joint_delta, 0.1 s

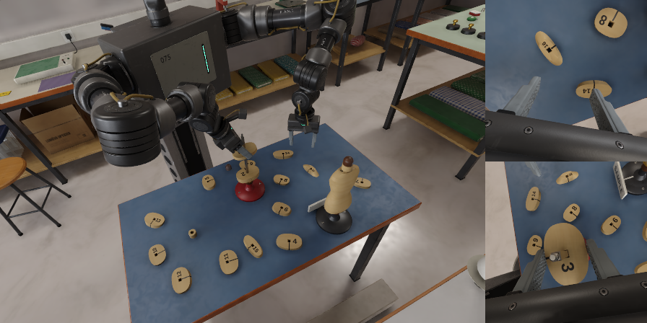R joints 100 14 -106 138 -54 -26 -43, 363 -1 224, 17 47 -87, 94 -34 0, 58. L joints 100 32 -125 120 -60 -7 -67, 431 241 122, 0 0 -100, -87 -50 0, 73. Torso joints 763. Base. Camera 861 -409 809, -56 44 -71, 70 71 -11

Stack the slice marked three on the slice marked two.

R372587506510586375320496 L501501500500499502499500 T499 B500500500
